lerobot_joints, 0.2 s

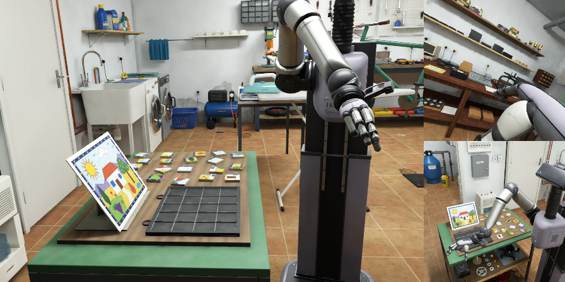R joints 141 -2 29 101 34 32 -12, 612 67 1065, 47 39 -79, 89 -21 42, 81, tips 13 -11 103, 20 89 104, 5 90 105, -9 34 55. Torso joints 770. Base. Camera 1337 -6 1266, -91 -32 -27, -33 94 -4
{"j1.pos": 141.2, "j2.pos": -2.1, "j3.pos": 29.1, "j4.pos": 100.8, "j5.pos": 34.4, "j6.pos": 32.4, "j7.pos": -12.0, "grip.pos": 100, "thumb_x.pos": 12.6, "thumb_y.pos": -10.6, "thumb_z.pos": 103.2, "index_x.pos": 19.8, "index_y.pos": 88.9, "index_z.pos": 104.3, "middle_x.pos": 5.3, "middle_y.pos": 89.6, "middle_z.pos": 105.3, "ring_x.pos": -8.6, "ring_y.pos": 33.8, "ring_z.pos": 55.4, "t1.pos": 769.6, "forward.pos": 0.0, "left.pos": 0.0, "turn_left.pos": 0.0}

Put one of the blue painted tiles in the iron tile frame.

{"j1.pos": 142.0, "j2.pos": -1.7, "j3.pos": 15.5, "j4.pos": 103.3, "j5.pos": 18.3, "j6.pos": 18.8, "j7.pos": 7.6, "grip.pos": 100, "thumb_x.pos": 12.5, "thumb_y.pos": -10.3, "thumb_z.pos": 103.3, "index_x.pos": 19.9, "index_y.pos": 89.0, "index_z.pos": 104.3, "middle_x.pos": 4.8, "middle_y.pos": 89.6, "middle_z.pos": 105.3, "ring_x.pos": -8.6, "ring_y.pos": 33.8, "ring_z.pos": 55.3, "t1.pos": 770.3, "forward.pos": 0.0, "left.pos": 0.0, "turn_left.pos": 0.0}
